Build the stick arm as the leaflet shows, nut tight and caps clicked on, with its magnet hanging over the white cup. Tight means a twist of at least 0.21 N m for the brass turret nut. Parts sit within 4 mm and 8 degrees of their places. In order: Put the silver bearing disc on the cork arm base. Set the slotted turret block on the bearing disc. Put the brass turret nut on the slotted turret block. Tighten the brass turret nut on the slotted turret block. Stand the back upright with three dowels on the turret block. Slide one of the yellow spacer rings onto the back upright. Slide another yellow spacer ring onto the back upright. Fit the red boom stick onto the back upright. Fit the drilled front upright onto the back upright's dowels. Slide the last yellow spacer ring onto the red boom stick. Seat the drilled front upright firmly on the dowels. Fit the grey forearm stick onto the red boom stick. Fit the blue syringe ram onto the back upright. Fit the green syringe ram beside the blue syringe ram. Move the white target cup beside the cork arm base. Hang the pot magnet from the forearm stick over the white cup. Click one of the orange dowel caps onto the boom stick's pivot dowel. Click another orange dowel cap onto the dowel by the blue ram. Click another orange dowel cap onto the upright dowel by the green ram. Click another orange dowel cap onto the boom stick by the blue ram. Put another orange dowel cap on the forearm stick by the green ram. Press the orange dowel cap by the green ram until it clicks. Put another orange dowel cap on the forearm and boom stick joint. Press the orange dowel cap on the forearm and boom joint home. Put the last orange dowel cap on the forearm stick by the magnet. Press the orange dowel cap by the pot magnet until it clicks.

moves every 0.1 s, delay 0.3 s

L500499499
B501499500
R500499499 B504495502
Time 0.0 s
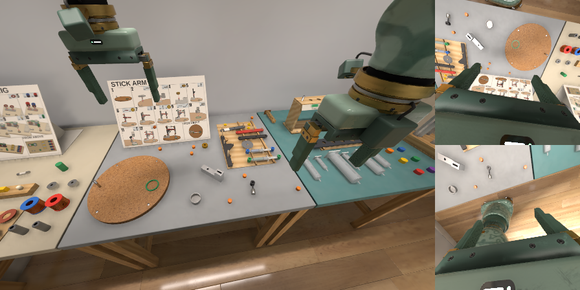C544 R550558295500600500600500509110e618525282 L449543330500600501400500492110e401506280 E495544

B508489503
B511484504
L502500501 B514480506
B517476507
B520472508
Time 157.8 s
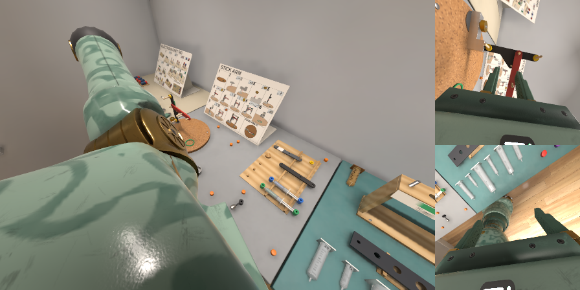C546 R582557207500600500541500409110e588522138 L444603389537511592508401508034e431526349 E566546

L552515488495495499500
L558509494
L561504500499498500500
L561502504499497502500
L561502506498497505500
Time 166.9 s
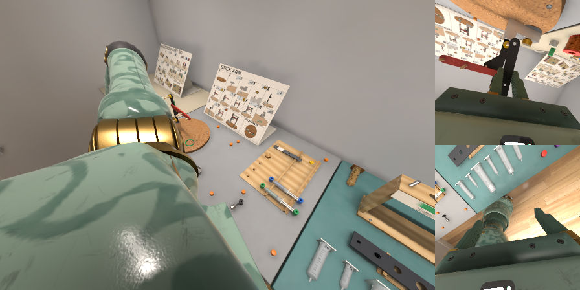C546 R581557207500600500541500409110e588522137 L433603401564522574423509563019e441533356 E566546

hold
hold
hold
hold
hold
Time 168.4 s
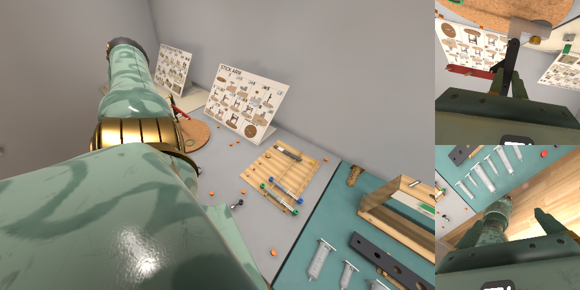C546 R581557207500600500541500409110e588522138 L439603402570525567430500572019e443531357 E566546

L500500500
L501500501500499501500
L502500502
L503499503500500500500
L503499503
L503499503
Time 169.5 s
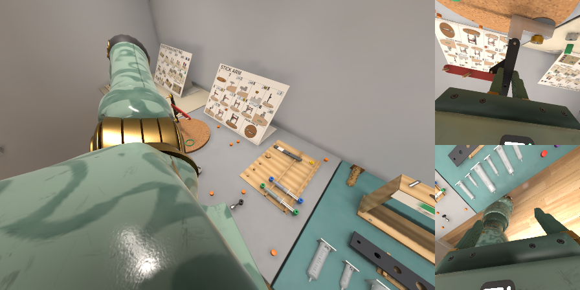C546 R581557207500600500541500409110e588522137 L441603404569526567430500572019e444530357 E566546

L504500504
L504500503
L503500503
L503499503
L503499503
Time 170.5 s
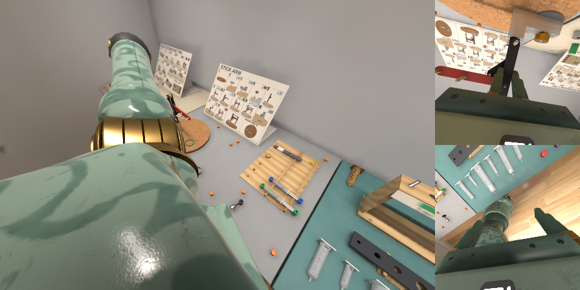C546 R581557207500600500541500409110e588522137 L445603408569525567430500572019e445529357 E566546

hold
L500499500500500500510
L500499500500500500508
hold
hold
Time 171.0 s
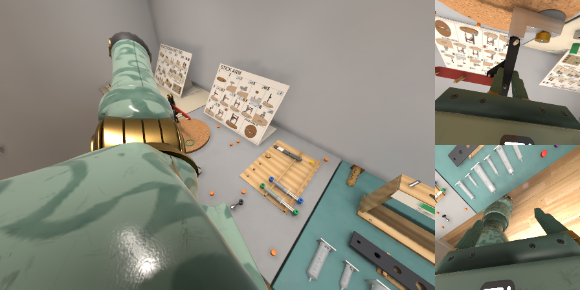C546 R581557207500600500541500409110e588522137 L445603409569526567430500572019e445529357 E566546

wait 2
L496500495
L491500490
L486499486
L484497482500499499500
L488490479497496497500
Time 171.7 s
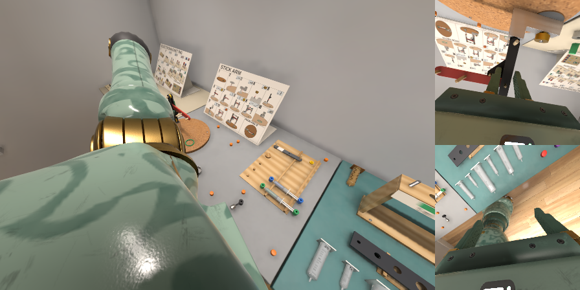C546 R581557207500600500541500409110e588522137 L444603407569526567430500572027e445529357 E566546

L494482477494494494500
L503474476494493490500
L514469476496492486503
L529466478498494480500
L542465480499496475500
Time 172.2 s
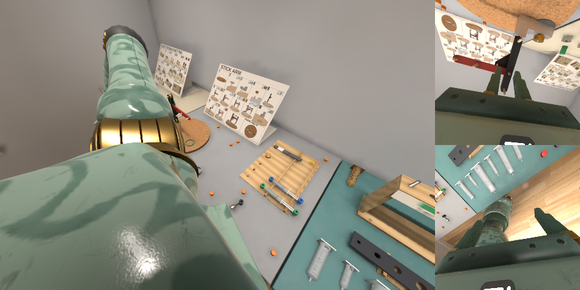C546 R581557207500600500541500409110e588522137 L439597396566525571426509566027e444526356 E566546

L552470481499498470500
L559477482499499467500
L562486486497499466500
L562494489494499466500
L561503494491499468500
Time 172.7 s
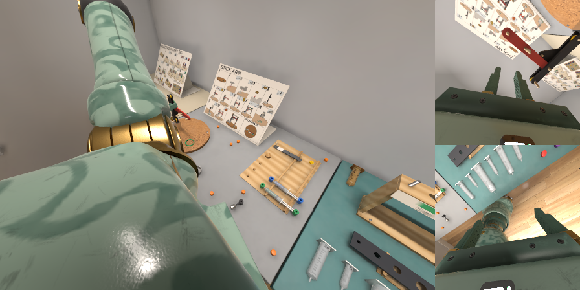C546 R581557207500600500541500409110e588522138 L459580385564500577431544558030e443512351 E566546

L560513500487497469500
L560521503483496472500
L559525504481496475500
L559526502479496478500
L559525500478497480500
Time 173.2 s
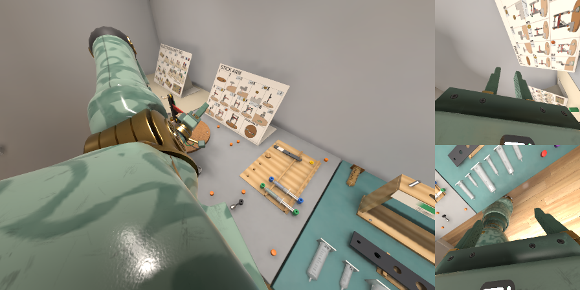C546 R581557207500600500541500409110e588522137 L492582382552477583468584543030e438526353 E566546

L561524497477498481500
L562523496476498483500
L563521495475498484500
L563520494474497485500
L564519492474497486500e544527498
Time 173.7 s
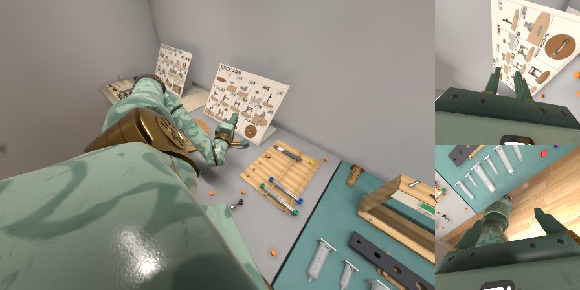C546 R581557207500600500541500409110e588522137 L524595382539494592503600505030e449554359 E566546

L564518491473497486500
L564516488472497487500
L563515486471497487500
L563513483470495487500
L563513480468494488500
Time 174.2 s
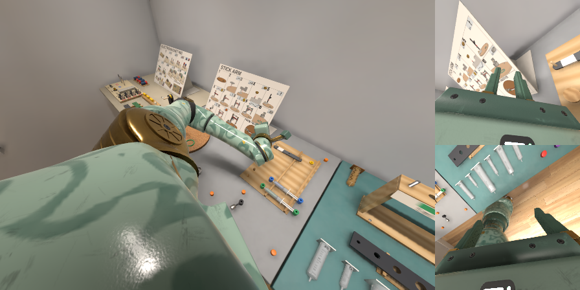C546 R582558207500600500541500409110e588522138 L558606379536528589531587460030e471572358 E566546

L560512477467494488500
L555511474467494489500
L547513472469493491500
L539516471472493493500
L529517473476494495500
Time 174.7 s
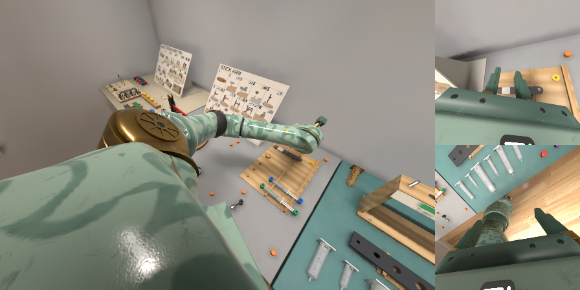C546 R582558207500600500541500409110e588522138 L588613371538562569550549429030e497579351 E566546

L519516477481495497500
L510513483487497499500
L505509488492498499500
L503505494496499499500
hold
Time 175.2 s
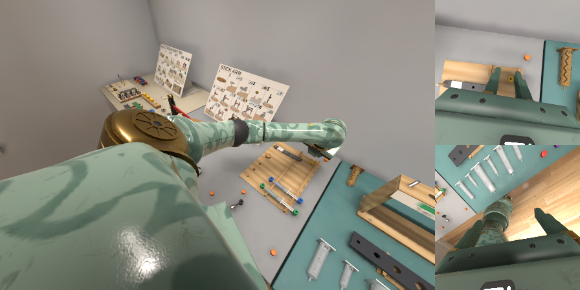C546 R582558207500600500541500409110e588522138 L608623356539585537563505423030e514581341 E566546

hold
L499499500
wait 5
L500505499
L499511499
L499514499
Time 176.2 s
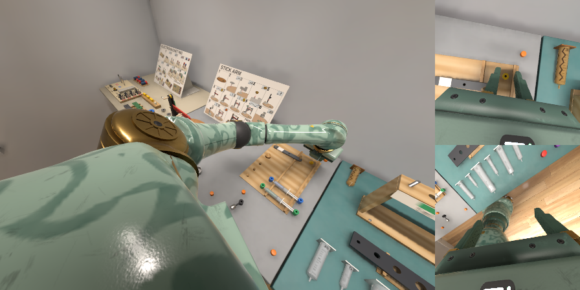C546 R582558207500600500541500409110e588522137 L609625354539586533564500423030e515581340 E566546

L500513500
L500510500
L499507500
L499505499
L499506499
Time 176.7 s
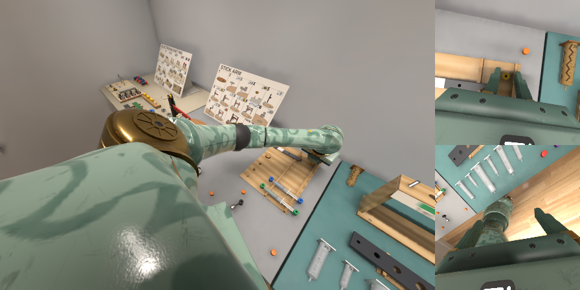C546 R582558207500600500541500409110e588522137 L609630353539586533564500423030e515583338 E566546

hold
L499506500499500501494
hold
L499506500
L499505500501501501494
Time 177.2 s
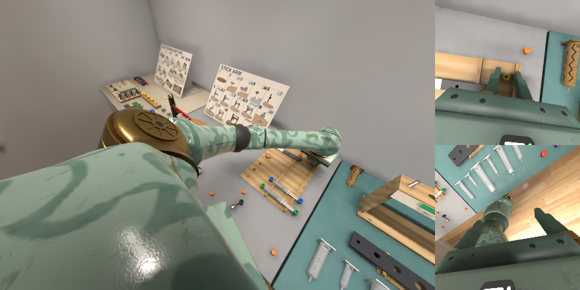C546 R582558207500600500541500409110e589522138 L609632354540586533564500423029e515584338 E566546

hold
L499506500500500501494
hold
L499506501500500501497
hold
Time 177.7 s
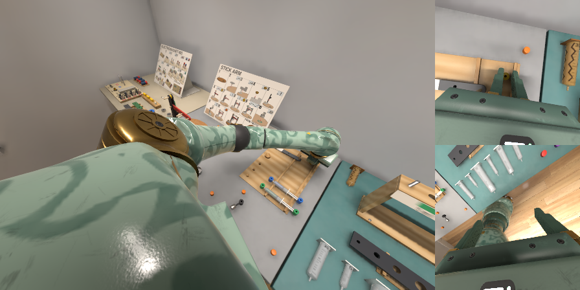C546 R582558207500600500541500409110e589522138 L609632353540586532564499423017e515584338 E566546

L499506501500500502497
hold
hold
hold
hold
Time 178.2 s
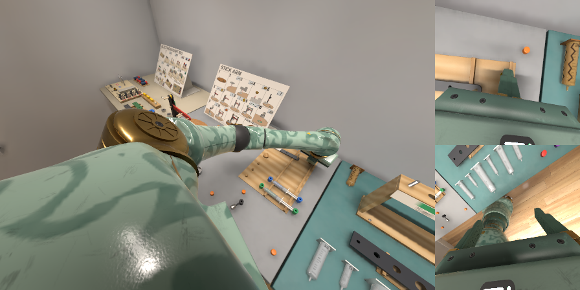C546 R582558207500600500541500409110e589522138 L609632353540586532564499423000e515584338 E566546

L499502501
L499498501
L499492501
L499486501500499500500
L499484500498495500500
L499486501495490500500
L500487501493486500500
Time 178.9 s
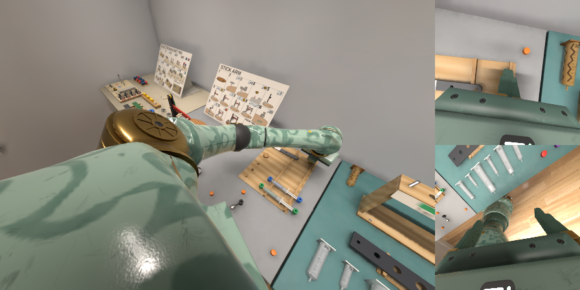C546 R582557207500600500541500409110e588522137 L609630353539586532564500423000e515583338 E566546

L499485502492483499530
L499481501492480499500
L498478502491477500500
L498475501489474500500
L498472501488472499500
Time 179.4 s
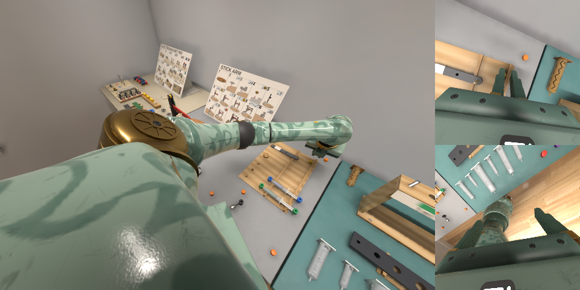C546 R582558207500600500541500409110e588522137 L608621354532590531580491441027e518580338 E566546

L498471501488471499500
L497471501488470499500
L497471500488471499500
L497473499489473500500
L498477499491477500500
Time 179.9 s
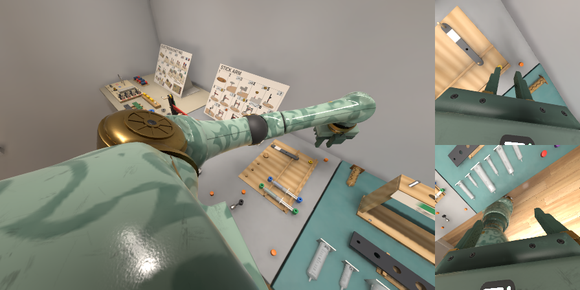C546 R582558207500600500541500409110e588522138 L607607355520595523598482491030e526573336 E566546

L498482499494482500500
L498487500496488500500
L499492500497493500500
L500495500
L500498500500499500500
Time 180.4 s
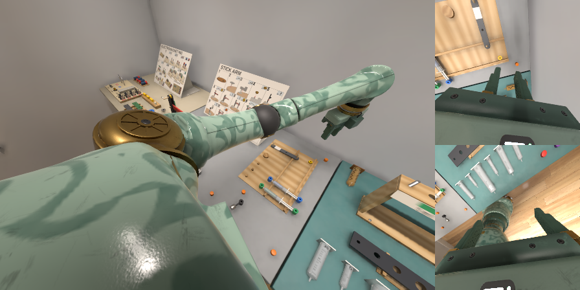C546 R582558207500600500541500409110e588522138 L606595355513598514592483536030e531564334 E566546

L499500500
hold
hold
R500505500e502506501 L500506500e500504504
R501514500e504514501 L500515500499500501500e501515506
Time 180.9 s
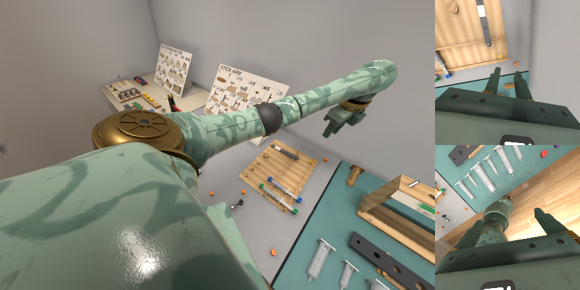C546 R582558207500600500541500409110e588522138 L606593355512598513590484541030e532563334 E566546

R501521501500500501500e506522501 L501523500e502526507
R501525501e507525502 L501526501e501530508
R500527500e507526501 L500527501e499529509
R499524499e507525501 L499523500e499526510
R499520499e507523502 L499519499e499523512
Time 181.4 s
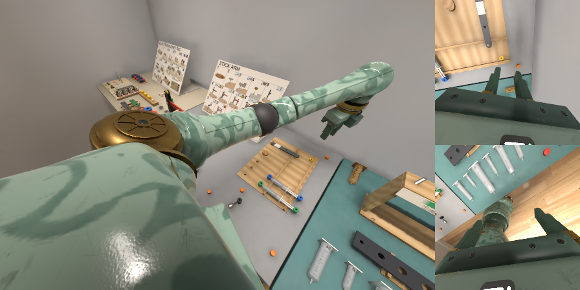C546 R579558206499600500541501409110e587521136 L603595354511599512590485541030e529562334 E566546

R499516499e507521503 L499514500e498519514
R498509499500500499500e506515503 L499507500500500499500e498510515
R497502499 L499500499e497500509
Le499497503
hold
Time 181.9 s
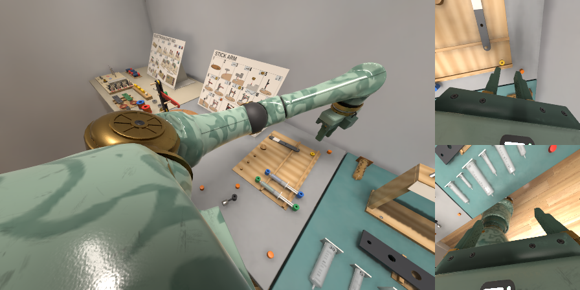C546 R574558203499600500541500409110e585522135 L598594351512599512590484541030e523564338 E566546

hold
hold
L500505500499496501500
L500510499497491502500
R500500500 L500516499495486504500
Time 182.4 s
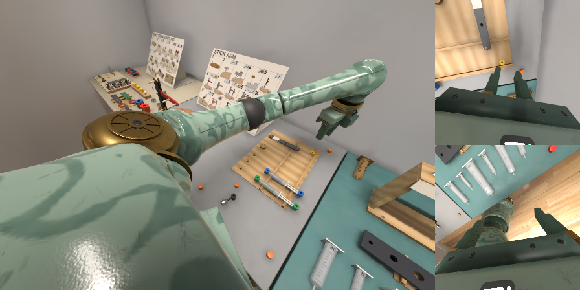C546 R573557203500600500541500409110e585523135 L597592351512599512590484541030e522563341 E566546

L500520498493483505500
L499520498493483504500
L498518499495485504500
L498512500497489503500
L499506500498493501500
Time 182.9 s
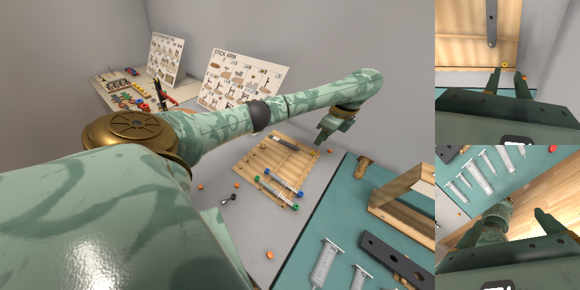C546 R573557203500600500541500409110e585523135 L597600350504600505579494561030e525563338 E566546

L499502499
hold
L499500500500500500500
hold
hold
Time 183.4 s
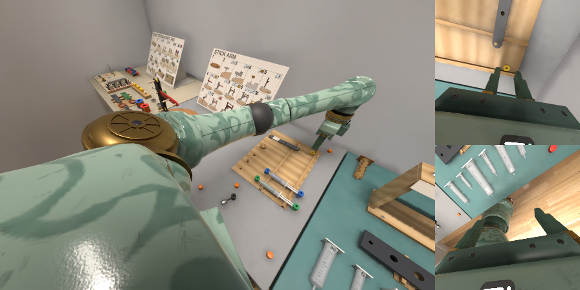C546 R573557203500600500541500409110e586523135 L597605350501600500569499572030e527564336 E566546

L500499500
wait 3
L499507499
L499514498
L499515499
L499513500
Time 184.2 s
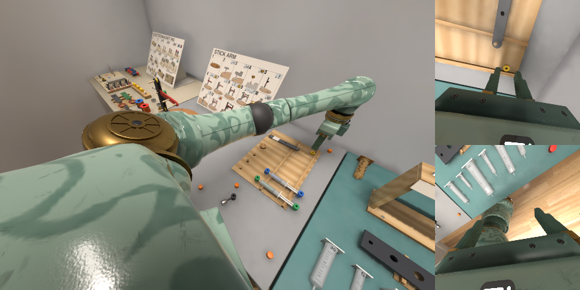C546 R573557203500600500541500409110e586523135 L597605350500600500569500572030e527563336 E566546

L500510500
L500508499
L499506500
L499504500
hold
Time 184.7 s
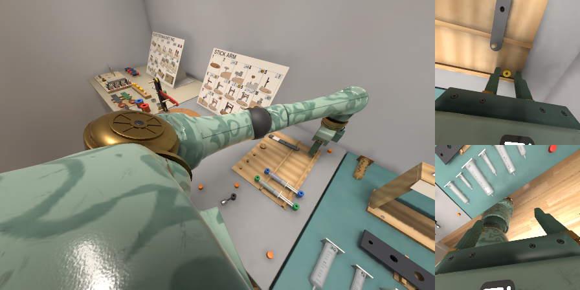C546 R573557203500600500541500409110e586523135 L597612350500600500569500572030e527567335 E566546

hold
L500499500500500500494
hold
L499499500500500500494
hold
